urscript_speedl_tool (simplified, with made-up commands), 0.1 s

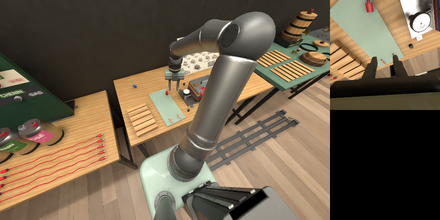R 55 510 507, 0 97 -22, 100 0 2, 36. Base. Camera 677, 0 83 56, 100 0 0

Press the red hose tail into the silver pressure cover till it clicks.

speedl(in_tool([0.169, -0.050, 0.084, -0.07, -0.35, 0.00]), a=5)
rq_move(171)
set_base([0.000, 0.000, 0.00])
